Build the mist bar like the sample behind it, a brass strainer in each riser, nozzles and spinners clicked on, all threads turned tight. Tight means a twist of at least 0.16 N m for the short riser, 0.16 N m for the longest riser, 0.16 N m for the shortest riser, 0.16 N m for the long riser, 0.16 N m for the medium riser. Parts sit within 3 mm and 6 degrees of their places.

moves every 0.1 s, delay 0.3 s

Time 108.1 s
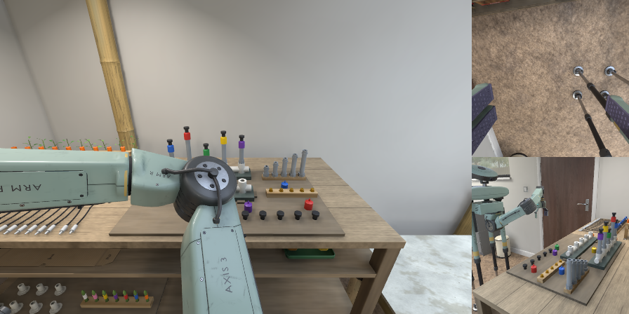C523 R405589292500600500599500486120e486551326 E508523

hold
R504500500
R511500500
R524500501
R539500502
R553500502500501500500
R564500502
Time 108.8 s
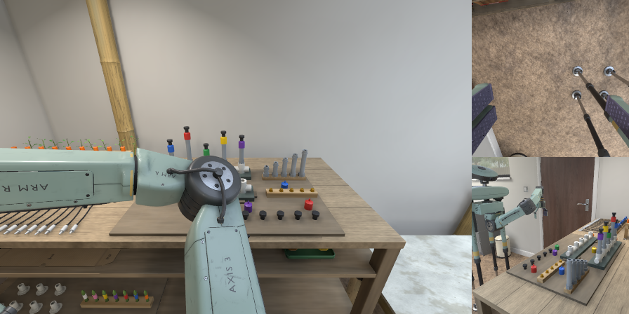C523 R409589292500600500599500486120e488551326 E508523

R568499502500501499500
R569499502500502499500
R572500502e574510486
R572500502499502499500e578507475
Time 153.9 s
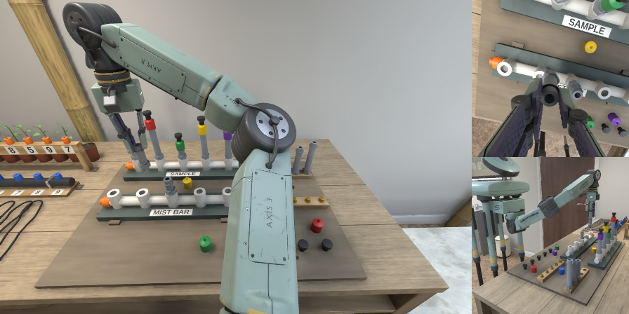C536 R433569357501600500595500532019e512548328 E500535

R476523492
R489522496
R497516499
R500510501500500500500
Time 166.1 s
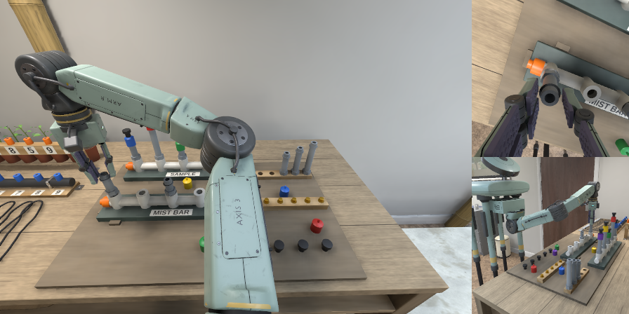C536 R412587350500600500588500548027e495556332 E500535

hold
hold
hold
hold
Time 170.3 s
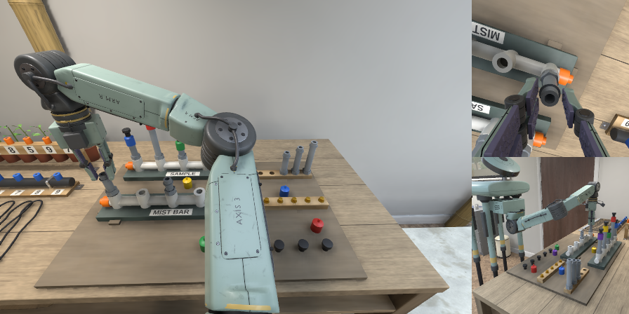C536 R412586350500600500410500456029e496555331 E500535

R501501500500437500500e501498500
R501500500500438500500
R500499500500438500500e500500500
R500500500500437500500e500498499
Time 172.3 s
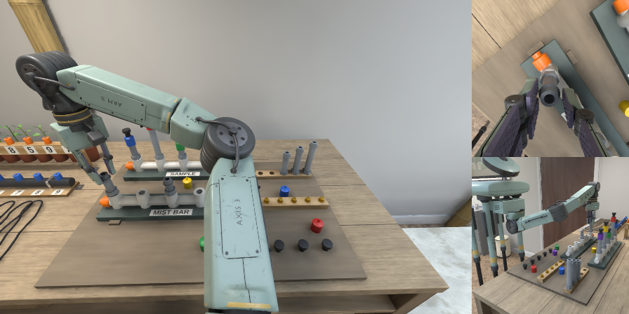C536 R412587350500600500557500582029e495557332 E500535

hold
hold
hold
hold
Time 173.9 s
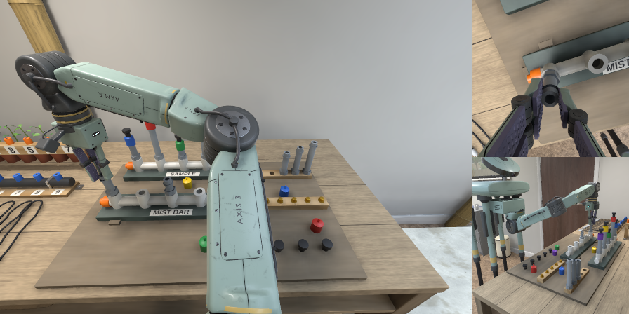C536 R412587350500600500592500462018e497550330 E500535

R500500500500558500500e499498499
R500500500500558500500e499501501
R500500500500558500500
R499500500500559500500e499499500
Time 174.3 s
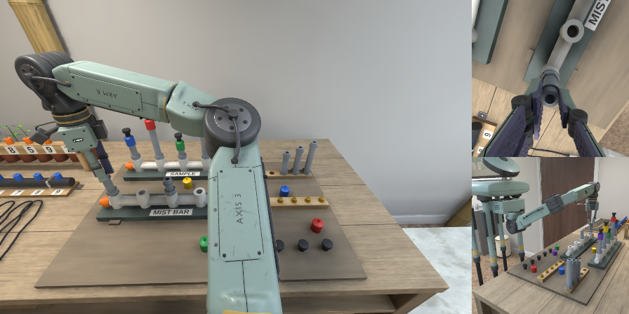C536 R412587350500600500534500406018e498546328 E500535

R499500500500557500500e499502501
R500500500500557500500
R500500500500559500500e499501500
R500500500500559500500
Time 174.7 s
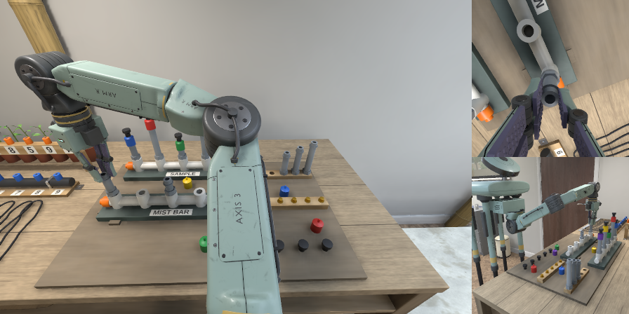C536 R412587350500600500444500417018e498546328 E500535

R500500500500558500500e499503502
R500500500500558500500
R500500500500558500500e499502501
R500500500500558500500e499503501
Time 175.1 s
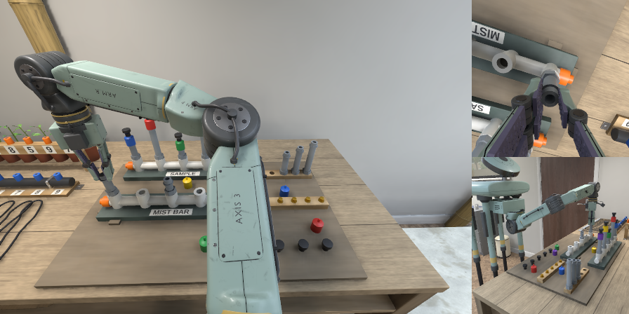C536 R412587350500600500403500476018e498545327 E500535

R500500500500556500500
R500500500500546500500e500496498
R500500500500533500500e499504502
R500500500500519500500
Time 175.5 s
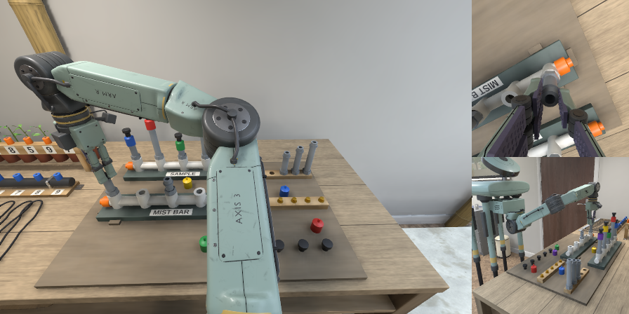C536 R412587350500600500416500555018e497546328 E500535

hold
hold
hold
R500500500500501500513
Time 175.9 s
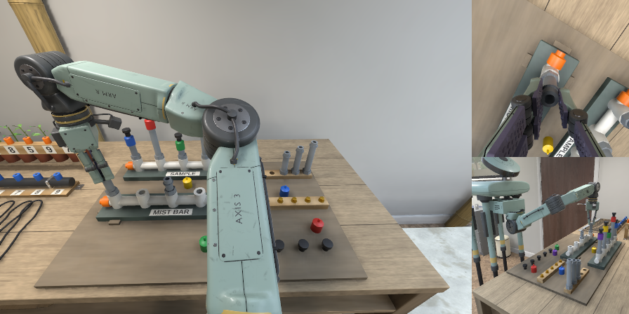C536 R412587350500600500452500588018e497546328 E500535

hold
hold
hold
hold
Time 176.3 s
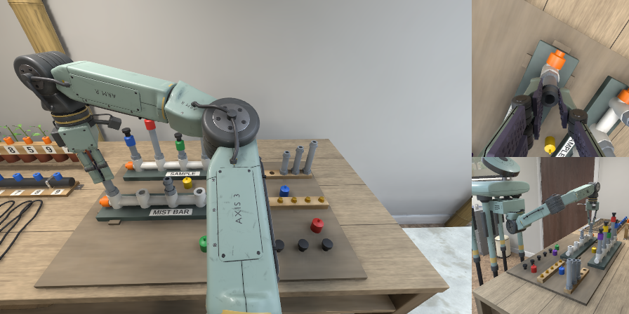C536 R412587350500600500453500588019e497546328 E500535

hold
R500496500
R500491500
R504487501500500500504
R512487503500498500500
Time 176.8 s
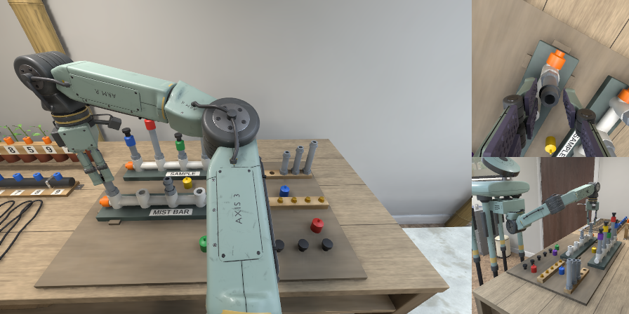C536 R412587350500600500453500588031e497546328 E500535

R526491507500493500500
R541496512500486500500e535505502
R553499516499478500500e545511502
R559501517499471500500e549514500
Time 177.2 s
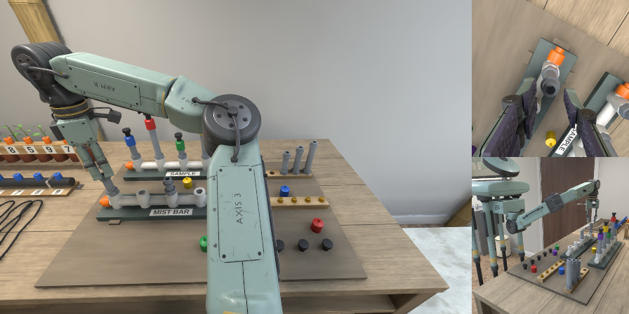C536 R414582350500600500452500588035e498544327 E500535

R563502518500465500500e550516498
R563502518500460500500
R562503519500456499500
R561504518500455499500e541508487
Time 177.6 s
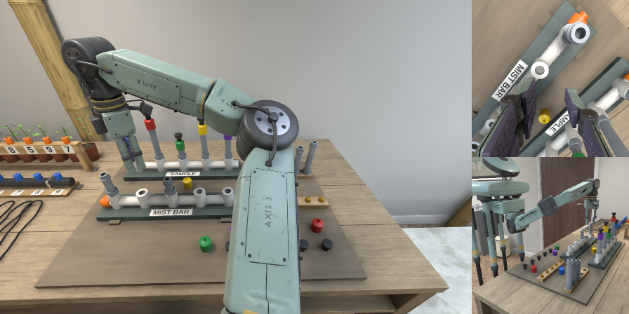C536 R434582356500600500429500570035e516548327 E500535

R560504517500454499500e539498481
R560503517500452499500e536498480
R557502517500452499500e531500481
R557503517500453499500e529503482
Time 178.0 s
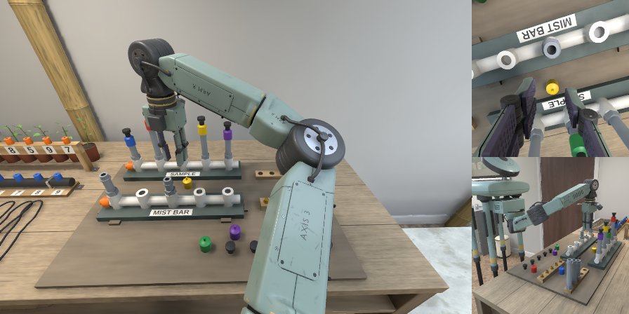C536 R460583364499600500402499518035e535554324 E500535

R558503517500453499500e526499481
R562503518500452500500e525502482
R562503518500455500500e522500482
R563504518500457500500e519501483
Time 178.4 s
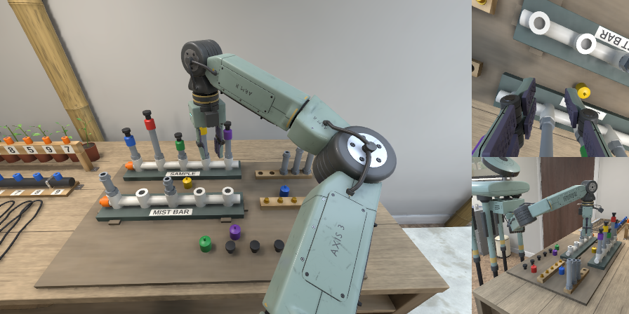C536 R484584371500600500412500452035e549554316 E500535

R561503518500461499500
R562504518500465499500e511503490
R559504517500472499500e508497490
R550503514501481499500e506499493
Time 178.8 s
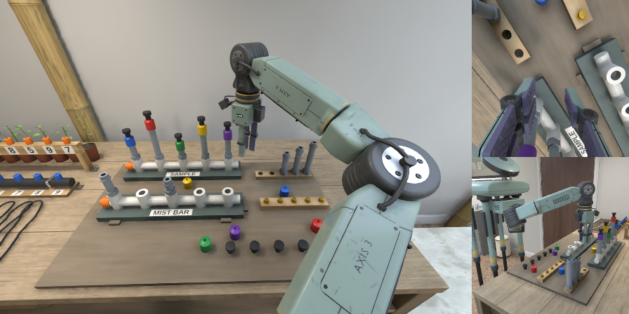C536 R510586379499600500459499409035e559555308 E500535

R540503512501488499500e503501497
R529505509
R518505506
R508506503
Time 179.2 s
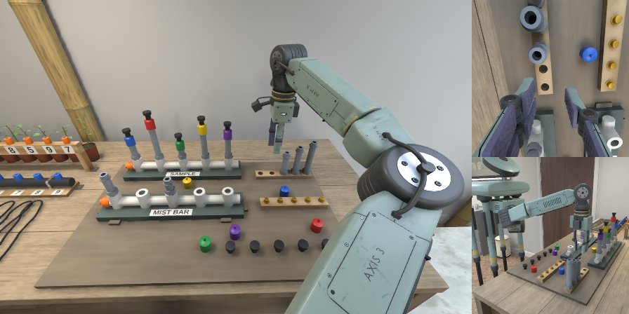C536 R534587385500600500498500400035e562555305 E500535

R501505501
R499503500500500500500
hold
R500500500
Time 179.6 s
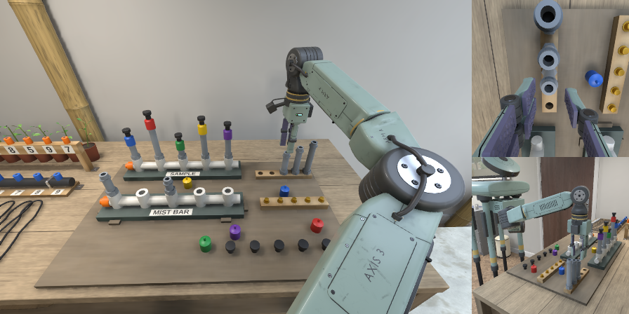C536 R543589388500600500502500400035e563556305 E500535

hold
R500503500
R500509501
R501514501
R501514501
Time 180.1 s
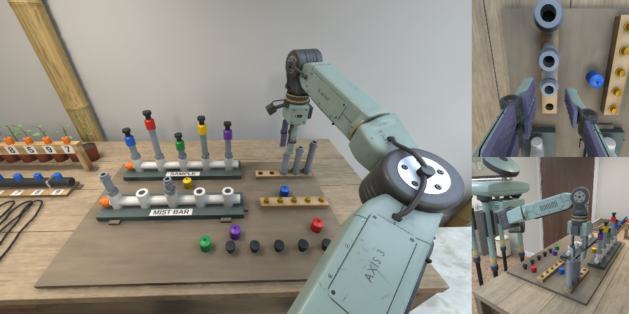C536 R543590388500600500502500400035e563557305 E500535

R500509500
hold
hold
R500500500
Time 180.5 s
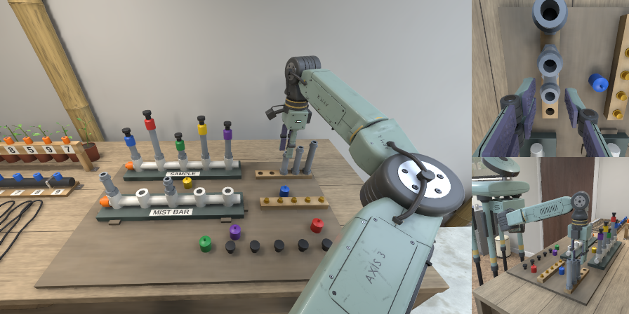C536 R543594388500600500502500400035e565559304 E500535

R500500500500500500480
hold
hold
hold
hold
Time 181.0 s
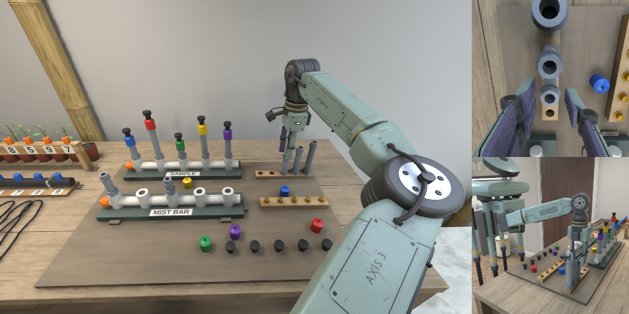C536 R543595388500600500502500400034e565559304 E500535

hold
hold
hold
hold
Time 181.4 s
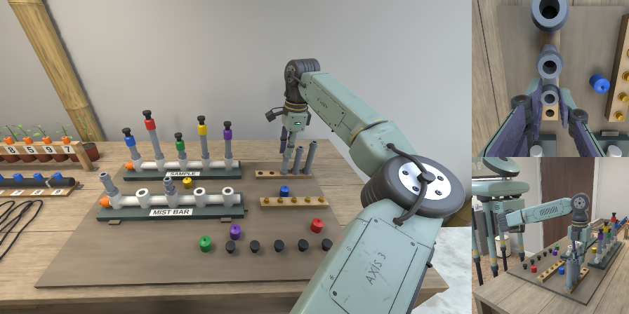C536 R543595388500600500502500400019e565559304 E500535

hold
R500494500
R499486499500499500500
R495476496500495500500
R489470492500489500500
R478472484500475500500
R469477477500462500500
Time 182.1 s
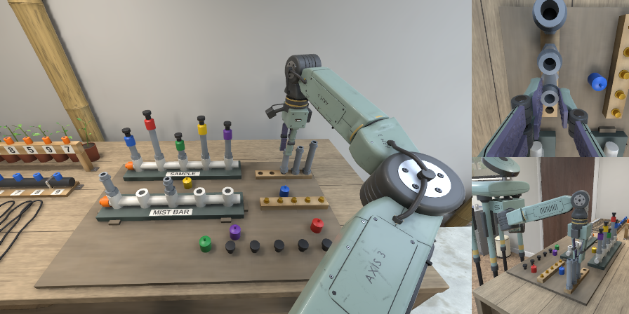C536 R543591388500600500504500400019e564558304 E500535

R466483474500454500500
R468488476499451500500e502490491
R469492477499450500500e501491494
R470493478499451500500e501498498
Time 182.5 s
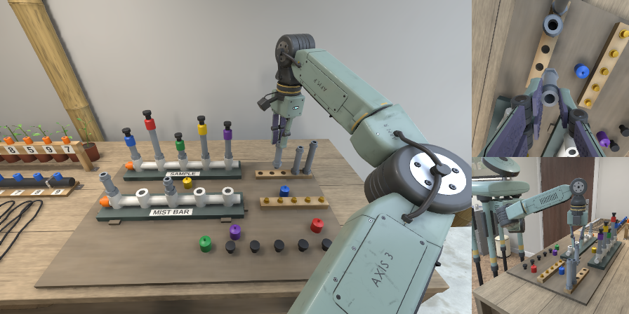C536 R531580379500600501551501414019e564553302 E500535

R470494479499450501500e500498498
R470494478499450500500e498494497
R468493476500450500500e498497500
R466494475500452500500
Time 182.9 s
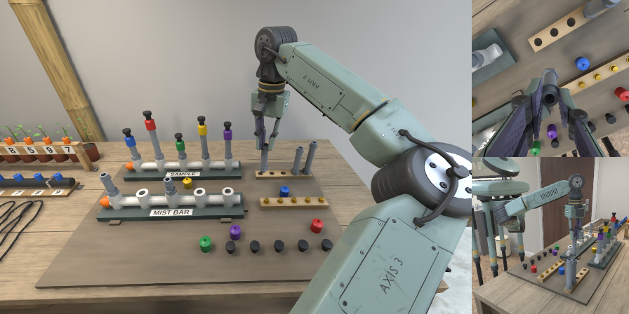C536 R520577371500600501592500461019e564551300 E500535

R462495473499457500500
R462497472499465500500
R468501476499480500500
R479505484499493501500
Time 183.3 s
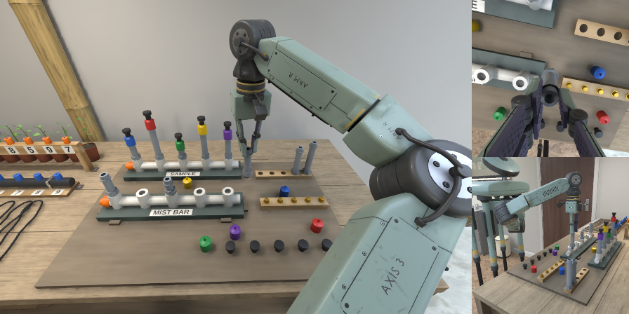C536 R506574361500600501595499530019e564550300 E500535

R489508492
R496508497
R499505500
hold
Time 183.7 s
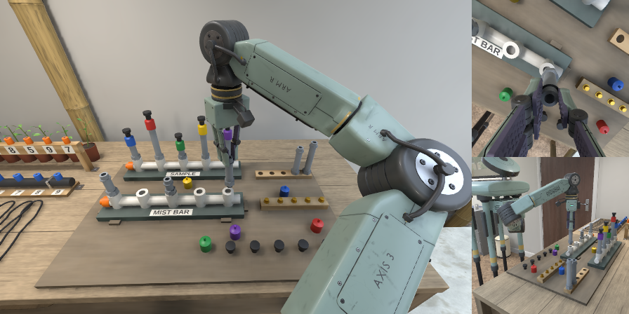C536 R495575352500600500585500553019e561551304 E500535

hold
hold
R501503500
R501506500
R500508501
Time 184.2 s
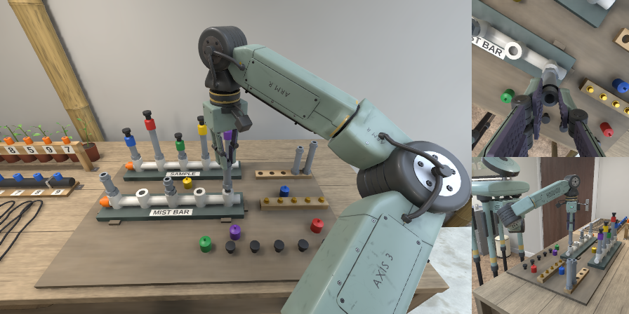C536 R494577352500600500585500553019e562553304 E500535

R500508501
R500506500
R500504500
hold
